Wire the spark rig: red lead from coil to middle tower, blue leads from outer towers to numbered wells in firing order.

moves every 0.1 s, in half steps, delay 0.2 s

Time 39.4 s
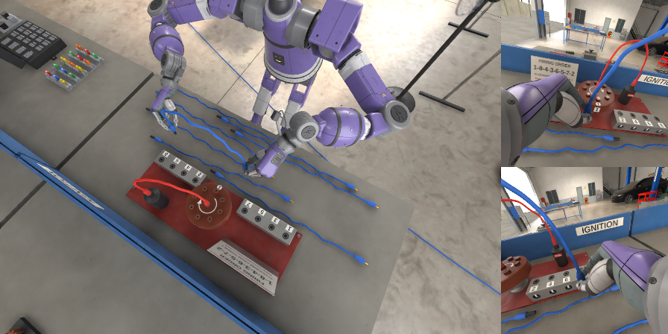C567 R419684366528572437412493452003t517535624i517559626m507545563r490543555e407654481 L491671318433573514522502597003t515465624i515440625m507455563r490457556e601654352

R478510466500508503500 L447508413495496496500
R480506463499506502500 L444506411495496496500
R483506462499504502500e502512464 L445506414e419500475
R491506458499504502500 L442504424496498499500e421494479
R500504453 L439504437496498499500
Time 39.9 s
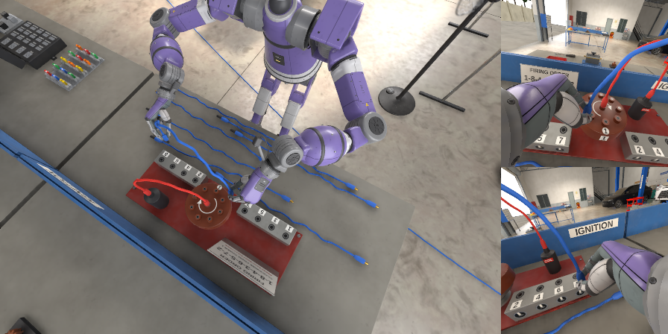C567 R413687357522573435410490458003t517535624i517559626m507545563r490543555e407660473 L478674296435575511521504598003t515465624i515440625m507455563r490457556e582657345

R511506446 L435506454
R518504439500502500500 L431504466
R527504433 L426502475
R529504434 L430502480
R522508454 L450508487
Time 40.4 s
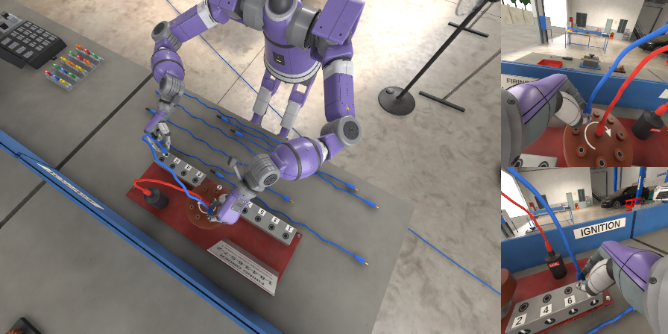C567 R415688343521573435409490460003t517535624i517559626m507545563r490543555e410665458 L461675285435575510521505598003t515465624i515440625m507455563r490457556e561655342

R515510474 L470512493
R506506489499500502500
L497500500
hold
hold
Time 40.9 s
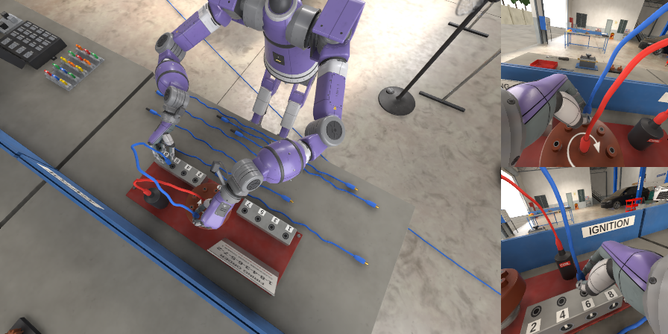C567 R418690336521573434409489460003t517535624i517559626m507545563r490543555e413668450 L454676283435575509520506598003t515465624i515440625m507455563r490457556e553655343

hold
L500500500
hold
hold
R500500500505500494500
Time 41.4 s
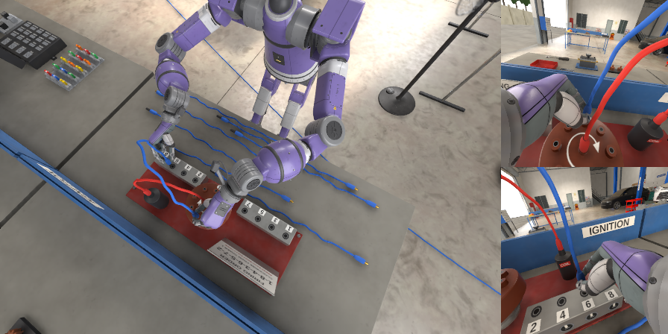C567 R418690336521573434409489460003t517535624i517559626m507545563r490543555e413668450 L454676283435575509520506598003t515465624i515440625m507455563r490457556e553655343

R500500500508502486500 L498502499502498497500
R500500500509502484500e493484492 L498502499504498498500
R499502502508500486500
R499504502 L500504500503500500500
R500508500502500497500 L500508500
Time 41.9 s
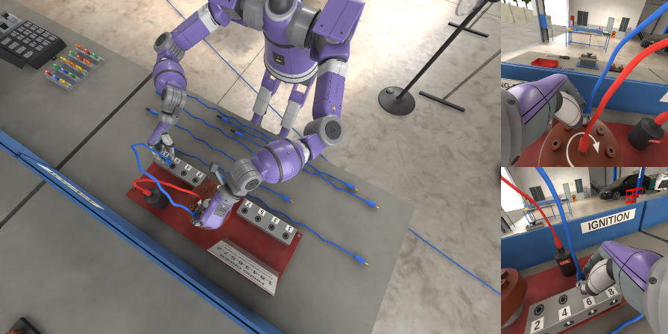C567 R419690336527574438408500460003t517535624i517559626m507545563r490543555e412666449 L453677283436576510519504598003t515465624i515440625m507455563r490457556e552655343

R500514500 L500512500
R500518500 L501516498
L500512500
R500514503
Rt499523491i503473488
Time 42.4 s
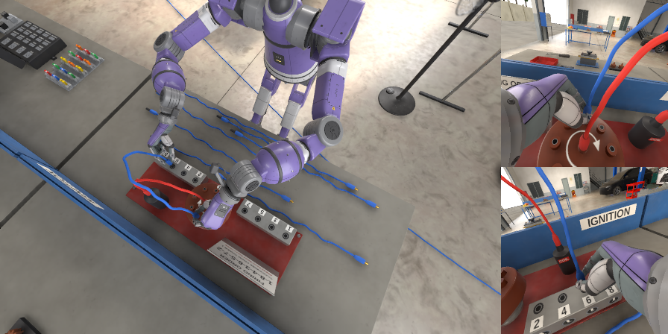C567 R419691336528573438408502460003t518535624i517559626m507545563r490543555e412666449 L453679283436576510519503598003t515465624i516440625m507455563r490457556e552656343

L501508498
R500512500
hold
R500508500
R500502500
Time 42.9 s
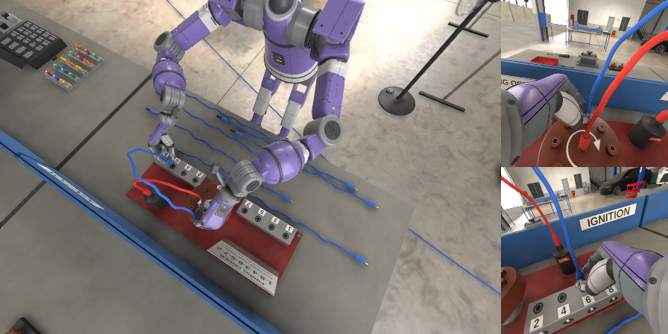C567 R419691336528573438408502460003t518534624i518559626m507545563r490543555e412666449 L453679283435576510519503598003t515465624i516440625m507455563r490457556e552656343

R500496500
R500490500
R501490498
L500506500
hold
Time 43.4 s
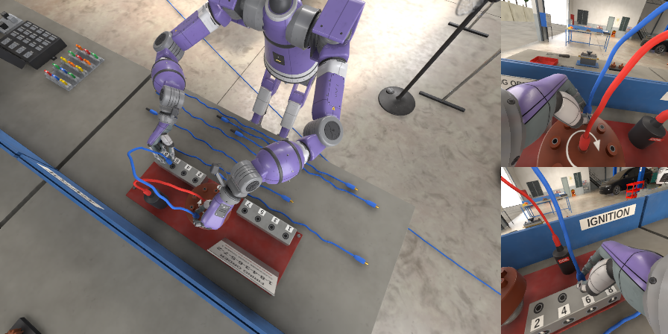C567 R419690337528574439408502460003t515534624i518559626m507545563r490543555e412666449 L453679283436576510519503598003t516465624i516440625m507455563r490457556e552656343

R498500499t504523491
hold
hold
hold
R502500497501500498500
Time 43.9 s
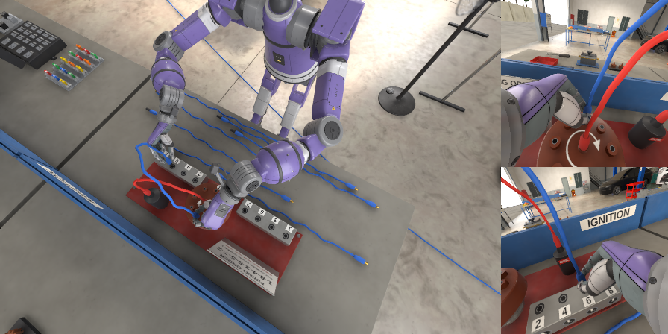C567 R419690336528574439408502460003t514534624i518559626m507545563r490543555e412666449 L453679283436576510519503598003t516465624i516440625m507455563r490457556e552656343

R505500494t505523491
R505502494500500497500
R502506497
R500512500
R500516500
R500514500
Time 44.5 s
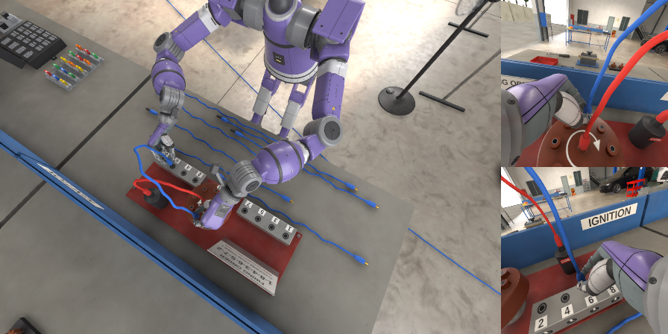C567 R420690335529573439408504460003t515534624i518559626m507545563r490543555e413666448 L453679283436576510519503598003t516465624i516440625m507455563r490457556e552656343

hold
R500508500503500500500t505523491i503474487
hold
hold
Ri505475489
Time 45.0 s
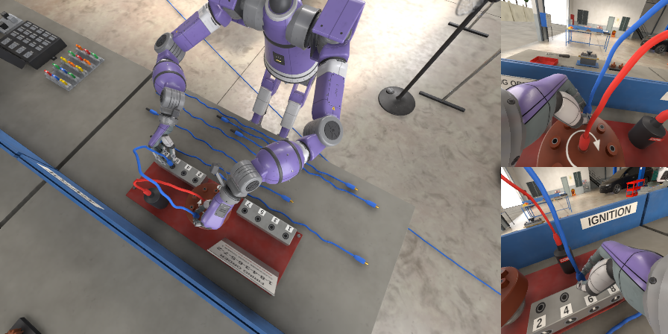C567 R419692336529574439408503460003t516534624i516559626m507545563r490543555e413667448 L453679283436576510519503598003t516465624i516440625m507455563r490457556e552656343

Rt506528488i506473487 Lt502472488i506528487
R503508500t507535483i508466481 L501510498t503464482i507535481
R503516500500500497500t507536482i508464480 L501516498t503463481i507536480
R502522501499500494500i508464479 L500520500
R502528501 L501524498i507537479
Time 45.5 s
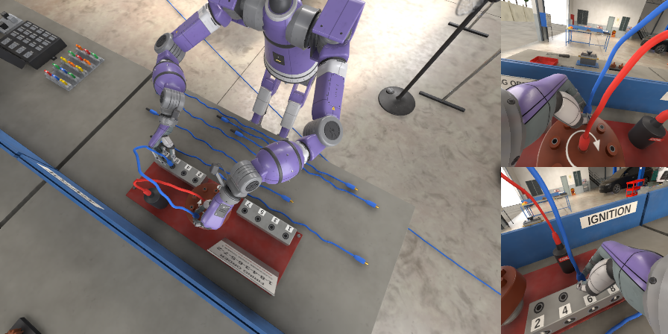C567 R419693335529574439408503460003t516534624i516558625m507545563r490543555e413668448 L453679283435576510519503598002t516465624i516440625m507455563r490457556e552656343

R502532501501500496500 L501522498
R503532500501500496500 L501526498
R503532500502498494500 L501530498
R503538500e500506503 L500532497
R503538500504500495500e502506501 L500534497
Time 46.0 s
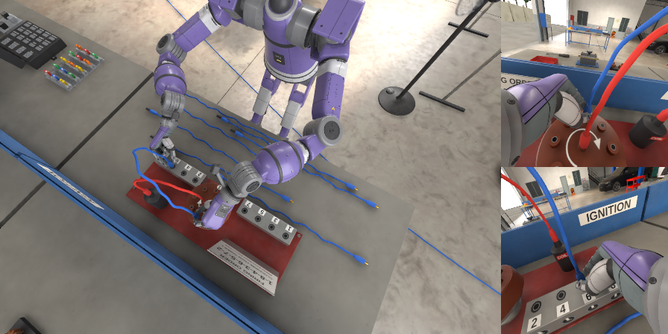C567 R418696336531571437408505461003t518534624i516558625m507545563r490543555e414669450 L453681283435575510519504598002t516464624i516440626m507455563r490457556e552657343

Rt502537481 Lt504464481i507537479
hold
hold
hold
hold
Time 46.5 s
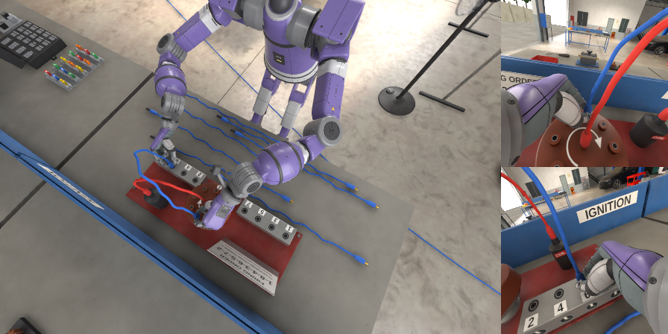C567 R418698336532570437408506461003t518534624i516558625m507545563r490543555e414670450 L453682283435575510520504598002t517464624i516440625m507455563r490457556e552658344

hold
R504514498t502531486i506471485 L498516499t502470486i505531485
R501506498501500498500t501512496i502488496 L498508499501500498500t501488496i502512496
R500500500500500500500t500499500i500501500 L500502500500500500500t500501500i499500500
R500496500 L500496500t500501500i499499500e505492496
Rt501499500i500502500 Lt500501500i499498500
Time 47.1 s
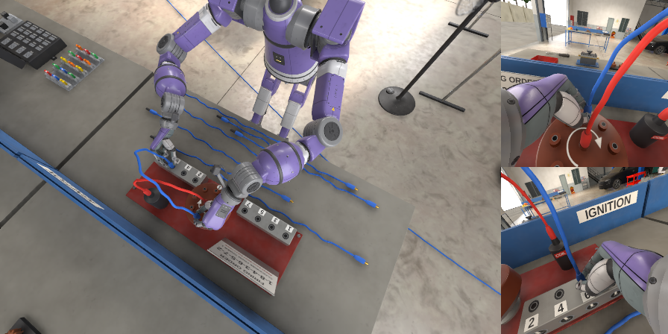C567 R418698336532570436408506461005t518532625i516559625m507545563r490543555e414670451 L454682283435575510520504598004t517465624i516439626m507455563r490457556e552658343

R498496503t501499500i500502500 L504494501t500501500i500498500
R489492524t500496500i499505500m500500501r500500501 L526492502t500505499i500495499m500500501r500501501
R477486550t498495500i499505500m500498504r500499505 L554486505t500506500m500502504r500502505
R467484578t497497499m500499503r500499506 L583484522t499505500m500503505
R466482589t498500500m499499507r500499505 L598482543i499500500m500502507r500501505
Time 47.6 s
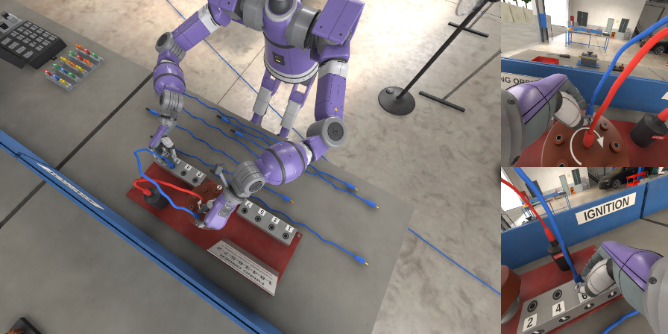C567 R416696341532570437408506461012t517527625i515564625m507545564r490543557e412668455 L459680283435575510519504598011t516471624i516434625m507456564r490458557e558657343

R481486586t499501500m499500504r500499505e480462587 L599486571500500500500t499500500m499500506r500501506
R504490568r500499504e488468566 L585488593m499498504
R517492555m500500502r500499504e493476552 L576494609501500498500m500499504
R521494548503498502500m500500502e496480539 L569496609501502496500m500500502
R516496542508496509500m500500502 L563502597498504489500m500500502r500500501
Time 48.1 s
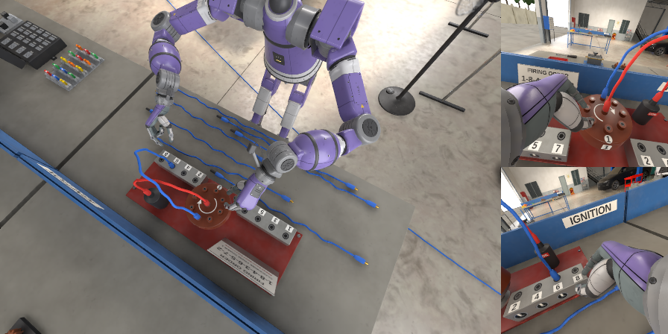C567 R414693360532570436408506461013t515527625i515566625m506543570r490541565e408660475 L482676302435575508518505598013t515472624i515433625m506457572r490460565e587658347

R509500542516492515500m500500502 L557508580494504481500
R496504539526488522500m500500502 L550518560490506467500e533474510
R485508536534484531500m500500502 L543526539487508458500
R473512532545480541500 L540534517483510445500
R467518530551478545500m500501501 L533542502481512438500
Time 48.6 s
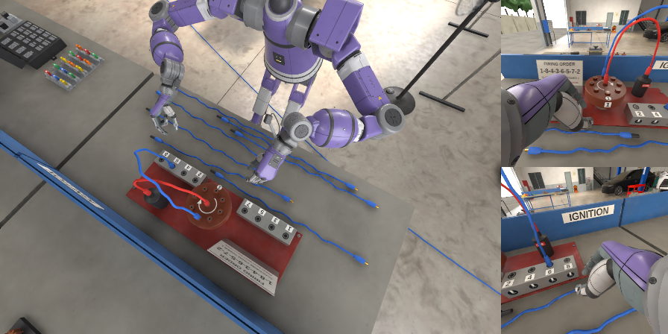C567 R414693371524584452411499454012t515527625i515566625m506543573r490541566e407654479 L496679320452588504523508597012t515472624i515434625m506457574r490460566e600653351

R464520528553476549500 L529544494479512434500
R464522528556476552500 L530548493479512432500
R464522531556476552500 L530550493477512430500
R466522529555476551500e497500460 L529550492477512433500e447504481
R464524531556476552500e499500464 L530552493476512432500e446506482
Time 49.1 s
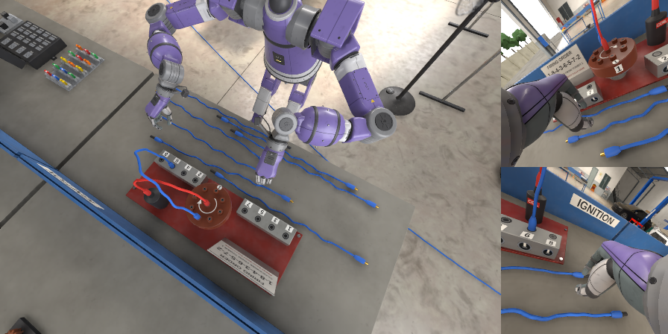C567 R404699380489599498425490434013t515527625i515566625m506544574r490541566e405654471 L507691318506599488538509592012t515472624i515434625m506457574r490460566e589654347

R463526532556476552500e501504466 L530554493476512432500e447510488
R465528534556476552500e503508472 L532554494477512433500
R467528530551476548500 L530552493478510436500
R478518519532484531500 L519532494485506459500
R491508508513494512500 L507514500
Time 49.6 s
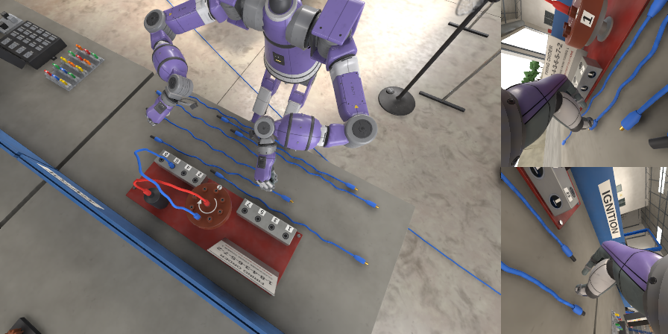C567 R394704390445576535444498417013t515527625i515566625m506544574r490541566e406655463 L517703315556576466550502586012t515472624i515434625m506457574r490460566e577657344

hold
hold
hold
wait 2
R502502501 L500502500
hold
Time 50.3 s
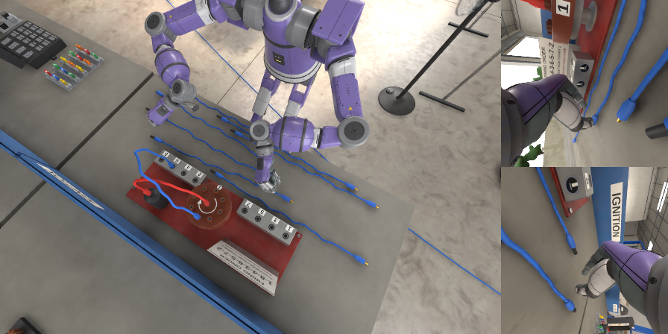C567 R392705391440571538447500415013t515527625i515566625m506544574r490541566e406656462 L518705315561571463551500586012t515472624i515434625m506457574r490460566e575658344

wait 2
B499500500
B493497500
B481492500
B467487500
B456482500
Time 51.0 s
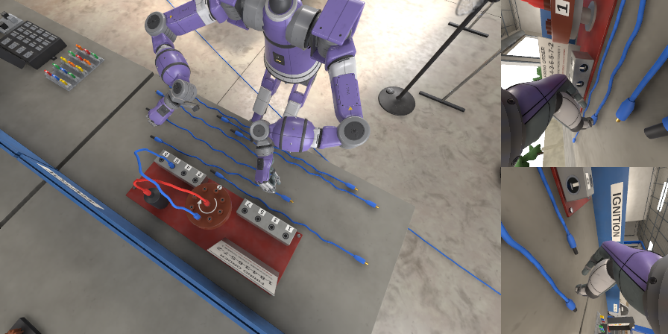C567 R393705393440571538446500416013t515527625i515566625m506544574r490541566e406656466 L518705316561571464551500586012t515472624i515434625m506457574r490460566e575658347

B447479500
B441476500
B441476500
B443477500
L498500499 B449479500
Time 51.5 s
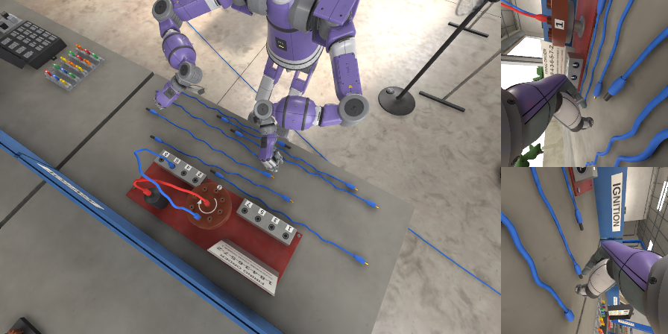C567 R397705420440571538446500416013t515527625i515566625m506544574r490541566e411656494 L522705343561571463551500586012t515472624i515434625m506457574r490460566e580658375

B458483500
B470488500
B483493500
hold
hold
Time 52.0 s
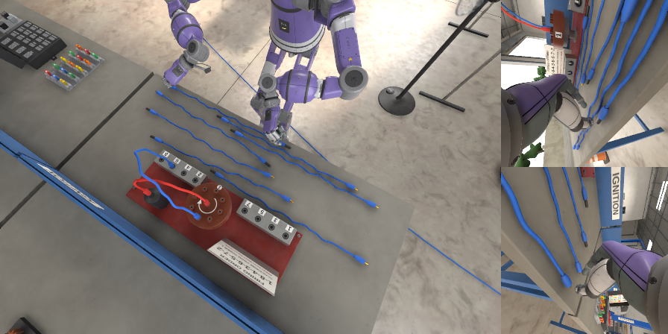C567 R401705444440571537447499415013t515527625i515566625m506544574r490541566e415656515 L526704368561570463551501586012t515472624i515434625m506457574r490460566e583658396

hold
hold
hold
hold
hold
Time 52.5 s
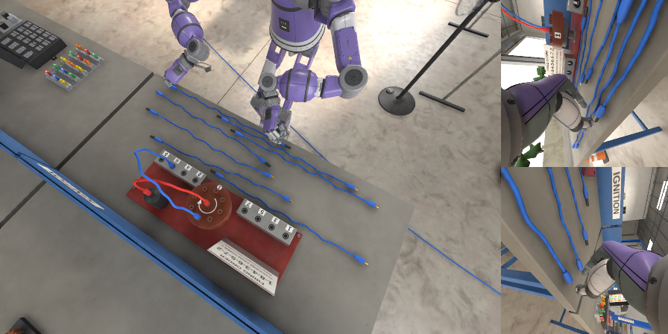C567 R401705444440571538447500416013t515527625i515566625m506544574r490541566e414656515 L526705367561571463551500586012t515472624i515434625m506457574r490460566e583658396

R500516497500498500500 L504516498
R500530497 L507530498
R501536498502498501500 L508536499
R501530498500498500500 L504532501
R500524500 L502524501
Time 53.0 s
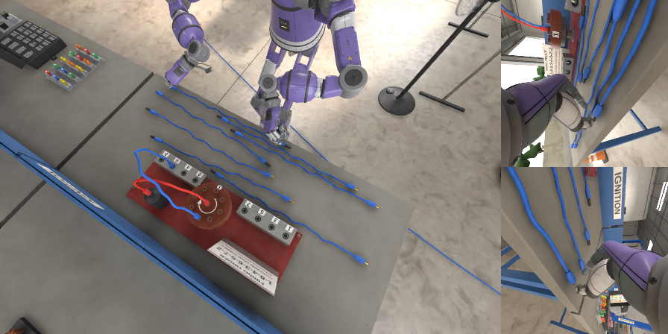C567 R401709443440571537447500415013t515527625i515566625m506544574r490541566e415658514 L527709367561571463551500586012t515472624i515434625m506457574r490460566e584660397

R500518500 L500518503
R500510500 L500510503
L500504500
hold
hold
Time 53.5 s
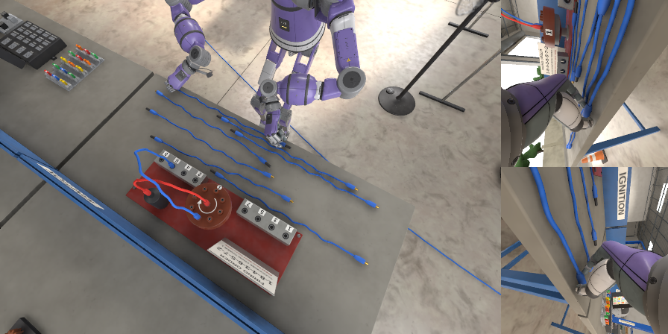C567 R401714443440571537448500415013t515527625i515566625m506544574r490541566e416659514 L528714367561571463551500586012t515472624i515434625m506457574r490460566e584662398

L500500500
hold
hold
R500498497 L501500498
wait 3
R500502500t499506500i500495500 Lt500496500i501504500
R500504500
Rt500505500i500495500 Lt500496500i500504500
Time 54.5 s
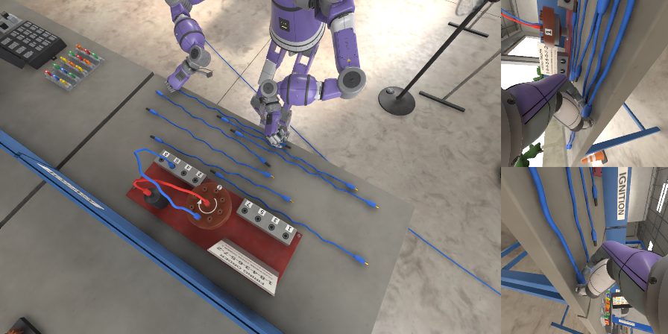C567 R401713443440571537448500415013t515527625i515566625m506544574r490541566e416659514 L528714367561571463551500586012t515472624i515434625m506457574r490460566e584662398

Rt500505500i500495500 Lt500496500i500504500
Rt501500500i501495500 Li500504500
Rt501507498i501494498r500500499 Lt500496500i501505500
Rt501514495i502487495m500500497r500500497 Lt500497499i500504499
Rt502520493i503483493 Lt501490496i502510496m500500497r500500497
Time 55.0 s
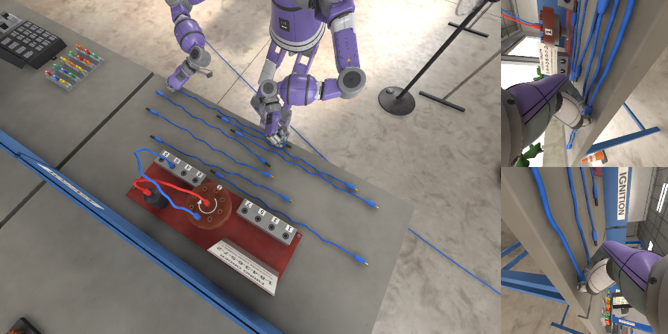C567 R401714443440571537448500415005t515532625i516561626m506544574r490541566e416659514 L528714367561571463551500586005t515467624i515438626m506457574r490460566e584662398

Rm500500497r500500497 Lt502483494i503517493
Ri503482493m500500497r500500497 Lt502482494m500500497r500500497
Rm500500497 Lm500500497r500500497
R500484500500500497500t503523491i504477490m500500497r500500497 L499484502503500502500t502478491i503521491m500500497r500500497
R504452498493502492500t503525490i504476490m500500497 L496452502506498509500t502477491i503522491m500500497r500500497
